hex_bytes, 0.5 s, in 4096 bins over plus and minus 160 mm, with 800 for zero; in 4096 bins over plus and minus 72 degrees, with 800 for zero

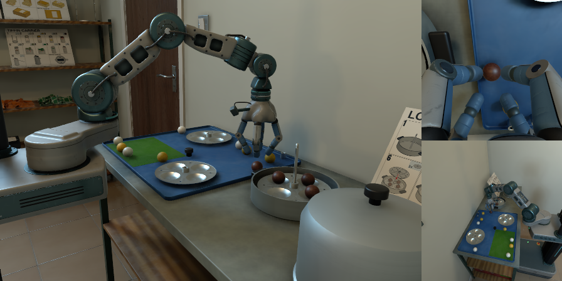R 152 343 1033, 0 100 0, 25 0 97, 44, tips 0 -31 157, 31 0 158, 0 32 157, -31 0 158. Base. Camera 1243, 0 29 96, 100 -1 0

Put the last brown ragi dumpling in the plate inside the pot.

80880D9FA8087FE7F6B9F800800800800800800800800800800800800800800800
